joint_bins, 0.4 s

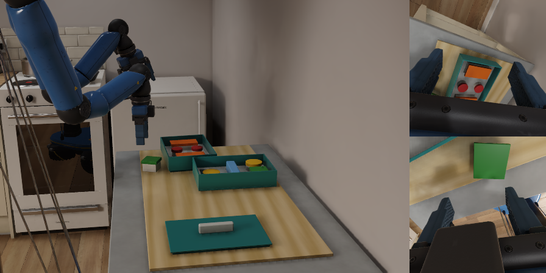R joints -38 16 89 0 -106 61, 436 65 116, 0 -1 -100, -39 -92 0, 76. L joints 11 9 126 0 -114 -98, 496 300 266, 35 7 -93, 93 4 36, 94. Torso joints 783. Base. Camera 23 -1615 627, 34 89 -28, 93 -36 -1

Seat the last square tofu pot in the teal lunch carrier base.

128 127 130 128 127 128 206 128 127 130 128 127 128 255 128 155 163 91
